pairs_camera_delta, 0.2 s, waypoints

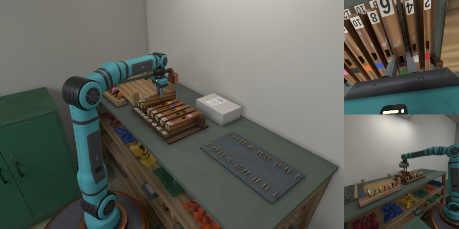R -75 -122 1418, 1 86 51, -58 -41 70, 24. Base. Camera 1610, -1 -86 -51

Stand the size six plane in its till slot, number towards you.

position x=+1 y=+26 z=+15 grip=-24 | base forward=+0 left=+0 turn_left=+0.0
